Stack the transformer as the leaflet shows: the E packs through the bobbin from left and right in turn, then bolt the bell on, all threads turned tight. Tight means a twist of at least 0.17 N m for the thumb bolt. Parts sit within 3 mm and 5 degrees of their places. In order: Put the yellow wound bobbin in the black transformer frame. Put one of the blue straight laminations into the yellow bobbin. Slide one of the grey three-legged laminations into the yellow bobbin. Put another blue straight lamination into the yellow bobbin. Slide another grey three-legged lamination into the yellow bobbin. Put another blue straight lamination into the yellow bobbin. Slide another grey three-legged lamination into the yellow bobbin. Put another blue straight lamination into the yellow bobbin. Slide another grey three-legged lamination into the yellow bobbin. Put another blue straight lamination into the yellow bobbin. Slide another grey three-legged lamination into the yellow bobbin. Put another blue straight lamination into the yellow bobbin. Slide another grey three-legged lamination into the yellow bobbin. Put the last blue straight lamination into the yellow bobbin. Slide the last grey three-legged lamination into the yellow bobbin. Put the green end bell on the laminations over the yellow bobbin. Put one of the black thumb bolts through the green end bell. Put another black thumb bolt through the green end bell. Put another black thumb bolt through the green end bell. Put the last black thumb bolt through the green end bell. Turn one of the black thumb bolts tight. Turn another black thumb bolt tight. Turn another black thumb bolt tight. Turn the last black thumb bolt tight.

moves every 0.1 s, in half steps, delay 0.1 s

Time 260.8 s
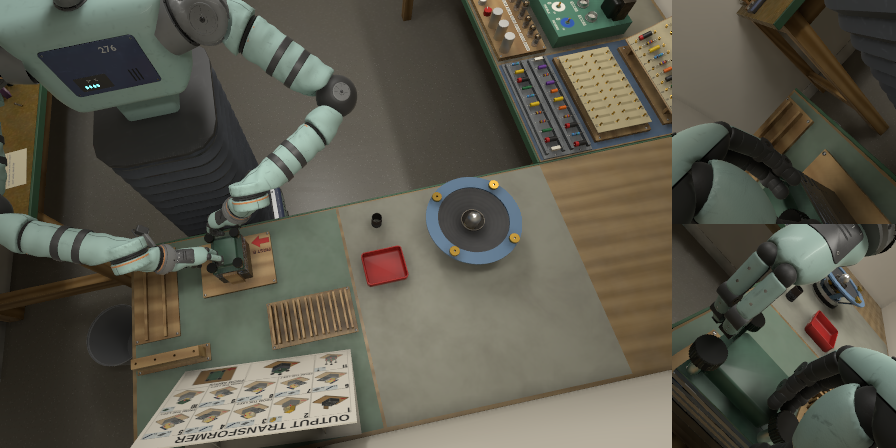C568 R408740321501600500598499520030t513520605i520560605m506565606e317678330 L419740343500600500598500520028t515482604i520441605m505441605e490686398

R523500473i499495499m499493498 L524498478t493494500
R539498499i499493499m500498500 L539498501t496494499
R524496527m500501500e523490499 L526496526t499498500
R502496544i500499500 L502496544t501500500
R491494549i500501500 L492498550
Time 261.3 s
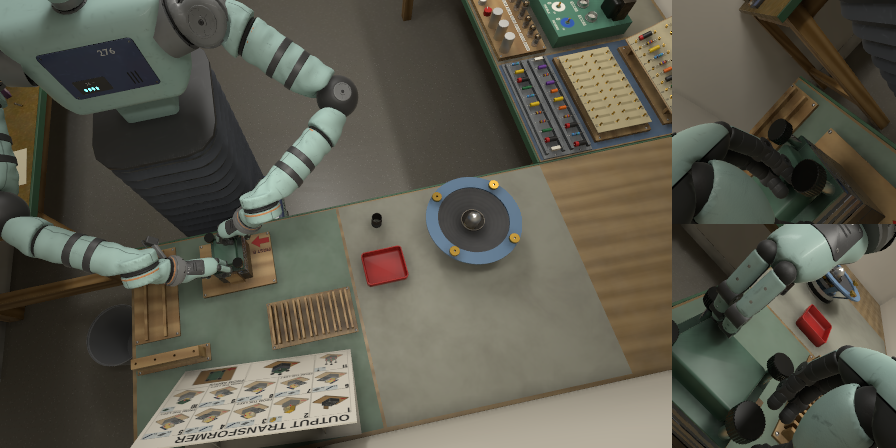C568 R414740315500600501598500520027t513519605i520559605m505559605e325677331 L426740338500600500598500520029t511480604i520437606m506441605e491684399

R488494548 L490498547i500508499
R472496527t507506499 L473498529
R457498499 L459498502i500501500m500506499
R472498475t501501500 L471498476m500502500
R494500461 L494498461i500499500
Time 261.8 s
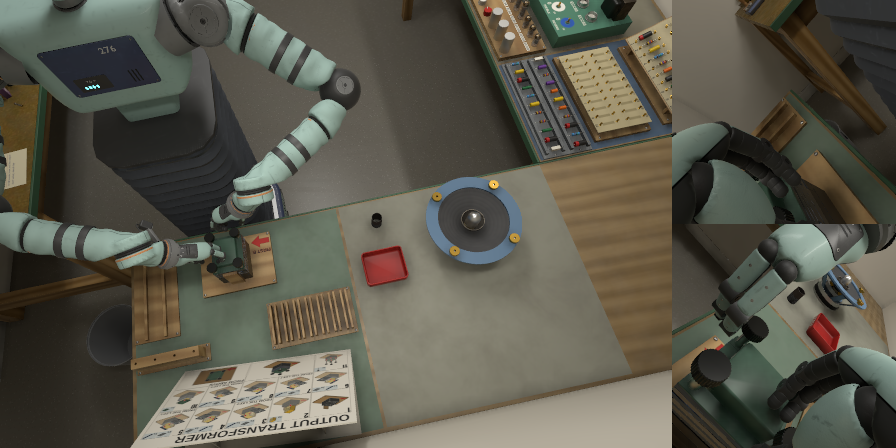C568 R408740323500600500598500520027t513520604i520560605m505560605e317676329 L420740346500600499598500520027t513481604i520442605m506440605e492685401

R503500453 L504498457
R506500458t499500500m499492498 L506498458
R524498475i499495500m499493499 L524498478t493494499
R539498501i499493500m500498500 L540498503
R524496527i499497500m500501500 L526496526t499498500
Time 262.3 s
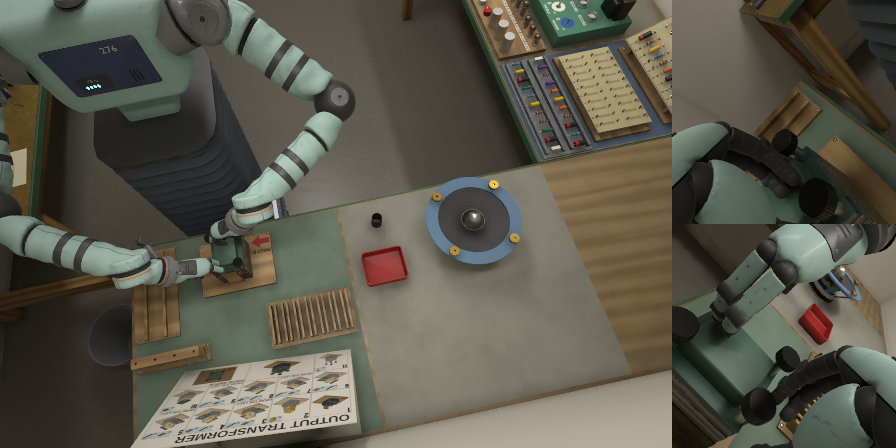C568 R411740314500600501598500520028t513519605i520562606m505559605e322677330 L423740337500600500598500520029t513482605i520441605m506441605e489685396

R501494542i500499500 L501496542
R491494546i500501500 L492498550t501500500m500499500
R490496547t505501500 L491498549i501508499
R472496530t507506500e471492492 L472498530i500507500m501505499
R456496502 L456498502i500501500m500507498
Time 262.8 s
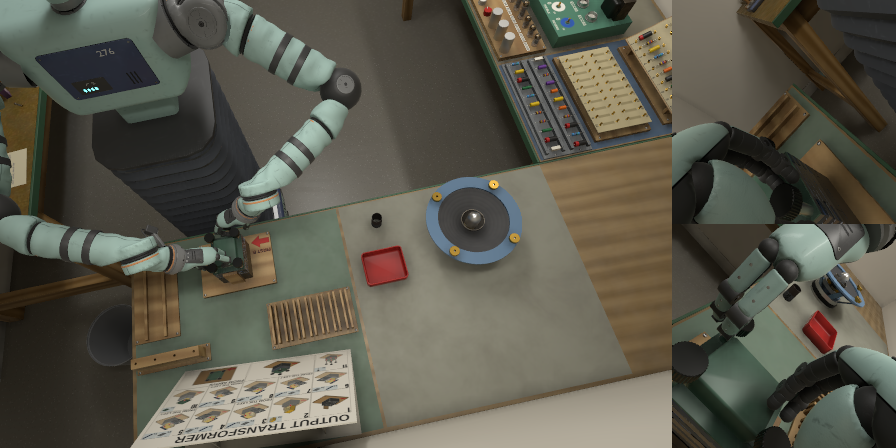C568 R412740322500600500598499520031t510516605i520559606m505560605e322677330 L424740345500600499598500520030t512480604i520440605m505435606e493684404

R472498475t500501500 L471498476m500503499
R496500460 L494498461m500501500
R503500453 L505498456m500499500
R505500456m499492499 L508498457t495499500
R522500474i499495499m499494499 L526498474t490496500m500499500
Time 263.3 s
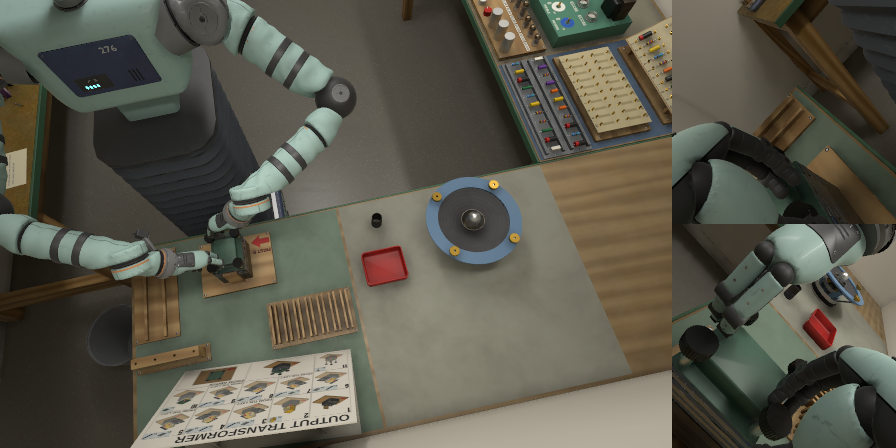C568 R408740318501600500598499520032t513519605i521562606m506565606e319677329 L420740342500600500598500520029t520483605i520441605m505441605e490686397

R539500499i498493499m500498500 L540496500t491494499
R526496526i499497499m500501500 L526496526t498498499
R502494544i500499500 L501496542
R491494549i500501500 L490496551t502500500
R488494548t504502500 L489498550i501508499
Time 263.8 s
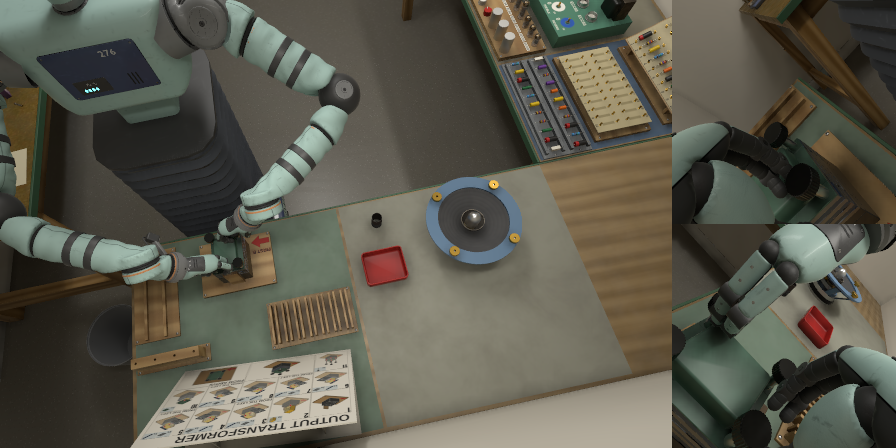C568 R414740317500600500598500520029t509517604i520558605m505559605e324677330 L426740340500600499598501520031t511481604i519434606m505440605e492684400

R472494530t508505500i500501500 L469498534i500508499
R456496505t505506499e461494494 L457498506i500502500m501506499e480524477
R472498478t501502500 L472498478
R497500462t499500500 L496498464i500499500m500501500
R512500471 L515498476i500499500
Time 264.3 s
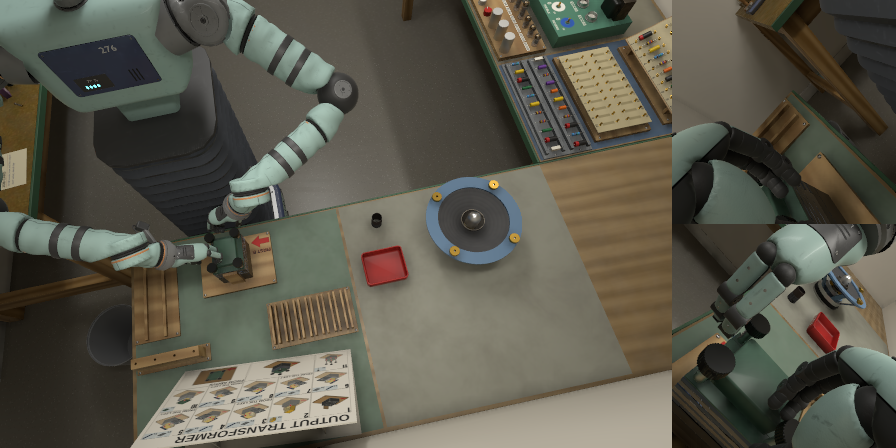C568 R408740322500600500598500520028t514520604i520560605m506562605e317675329 L419740345500600499598500520027t513481604i520441605m506441605e490687400

R520500490m499493499 L521498492
Rm499494499 L512496500t495499500
R502496503m500498500
L497496507t499500500
Rm500501500
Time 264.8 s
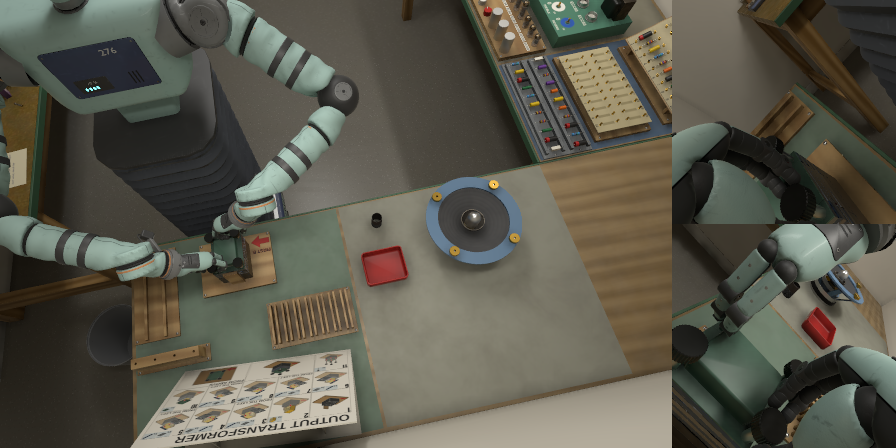C568 R411740318500600501598500520027t513519604i520560605m505558605e321676329 L423740341500600500598500520028t512481604i520441605m505441605e491685399

hold
hold
L499498498
R500498500 L496498498
hold
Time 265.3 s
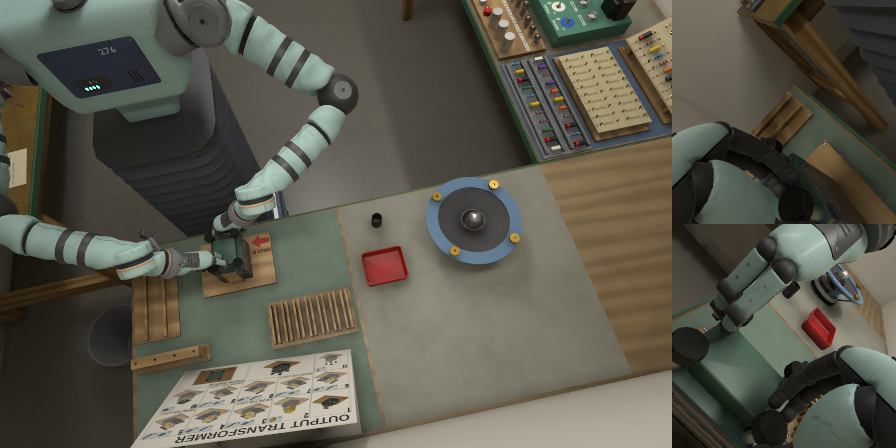C568 R411740318500600500598500520028t513519604i520560605m505559605e321676329 L423740341500600500598500520028t512481604i520441605m505441605e491686400

hold
hold
R495496503 L498498501
R495498503498492501500 L498498501500492500500
R497498502498458501500 L498498501500458500500
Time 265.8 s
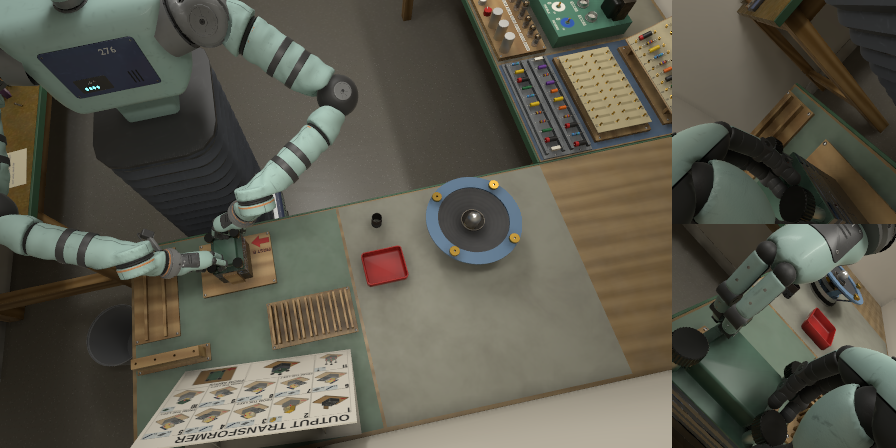C568 R411740318500600500598500520028t513519604i520560605m505559605e321676329 L423740341500600500598500520028t512481604i520441605m505441605e491686399

R498496501501420502500t500503500i500498500m500498500 L498498501502420499500t500497500i500502500m500503500e507514541
R499496503500404500500t500505500i500495500m500495500 L499498503500404500500t500495500i500505500m500505500
R499496506500408500500 L499496503497408499500
R499496506500442500500t500504500i500495500m500495500 L498494501497442499500t501500500i500505500m500505500
R498496504500480500500t500499500i500495500m500501500 Lt501501500i500505500m500499500
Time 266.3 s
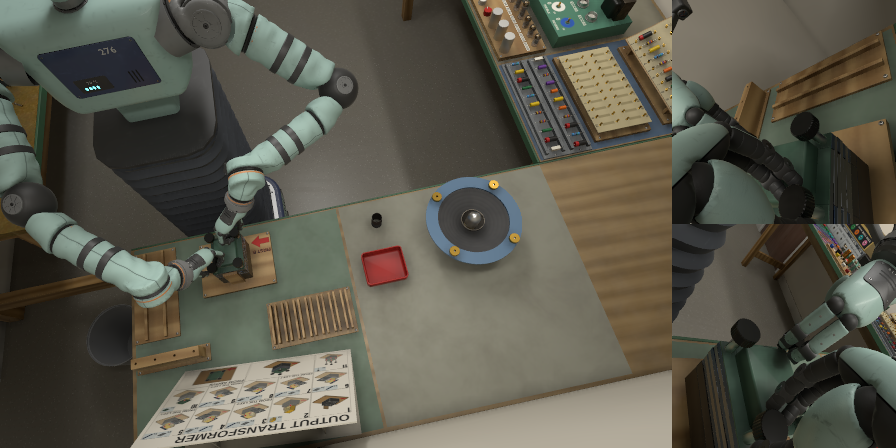C568 R411740318500600500560500580021t513522605i520556605m505556605e338678335 L423741341500600500560500580021t512478605i520445605m505444605e491691409

Ri500495500 Lt501493499i499503499m500503499
R496498500t500507498i500497499m500497499 L496498500500500500500t502480494i498508497m499509496
Rt501519494i499492497m500490497 Lt503475491i498510496m499511495
R498498501498508501500t501520494i498491497m500489497 L498496501500508500500t502479493i499508497m500508497
R498498501498544501500t502522493i498490497m499490496 L498496501500544500500t503478492i499510497m500509496e511472481
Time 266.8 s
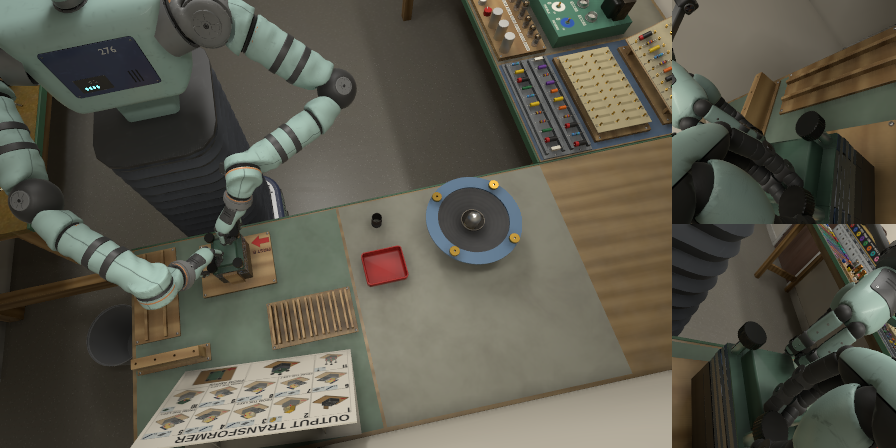C568 R411740319500600500557500582019t513523604i520554605m505554605e342678336 L423741341500600500557500582017t512477604i520447605m505447605e490693410

R497498499500580500500t502525491i498488496m499489495 L497498502500580500500t502477492i498511496
R496498500501596497500t503528489i498487495m499487494e407492469 L496498500500594500500t501475490i498513495m500511495
R496498500499600498500t505530487i497485494m500486493 L497496502500598500500t499472488i498515495m500512495e492476443
R497496499499596498500t506531486m500485493e457460477 L495496503500596500500t498470486i498516494m500512495
R497498502501590497500t507528488i497486494m499485493e472480489 L496496505501590502500t499473488i498515494m500510495
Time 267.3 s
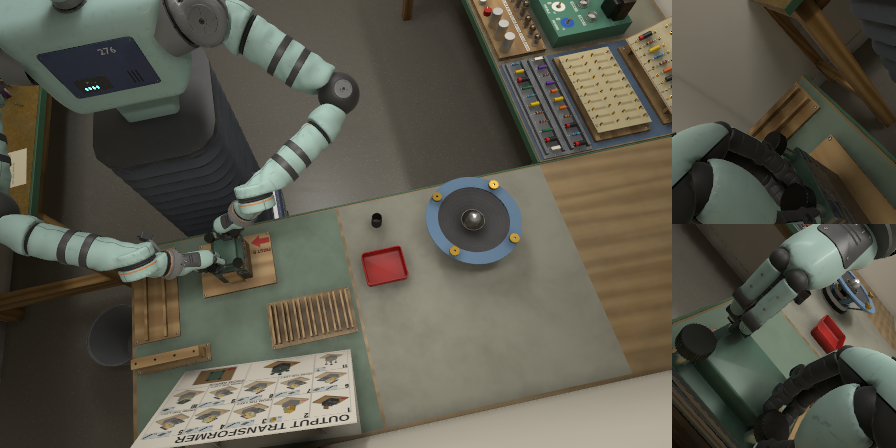C568 R411740318498600499598502518016t510525604i521553605m506554605e323675329 L423741341500600500598500518016t519475604i520446605m505448604e492684400

R498496501501562497500t504513496i499494498m499493497 L498496504501562502500t496487496i499506498m500505498
R497496499501526497500t502499500i500501500m499499500 L497496502500526500500t497502501i500499500m500499500
R497496499t503499500i500502500m500501500 Lt495503501i500499500
Rt503498500i499502500m500501500 L497496507t496503500i500498500m500497500
R497498502500474500500t502498500i499502500m500502500e506502501 L498496504499474498500t497502500i500498500m500497500
